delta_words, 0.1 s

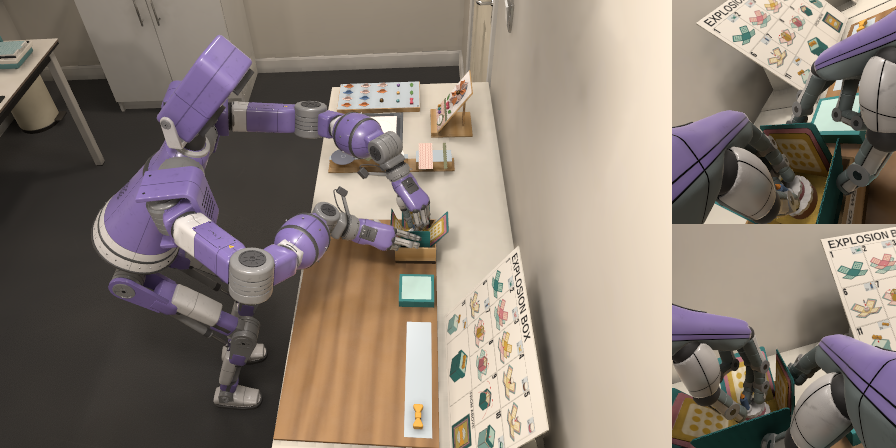R 51 1168 1106, 51 70 50, 78 -13 -62, 66, tips 16 24 125, 23 104 125, 6 106 125, -10 40 66. L 92 1171 1140, 5 100 -6, -60 8 80, 8, tips 16 -40 124, 21 -66 126, 6 -59 125, -10 -40 66. Base. Camera 1269, -7 71 70, 100 10 0

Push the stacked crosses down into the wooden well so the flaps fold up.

R left 1 cw 2 close 5t504508500i501504498m500500500r500500500 L up 3 away 1 tipaway 0 open 3t501500500i500500500m496492499r500500500 B500500500
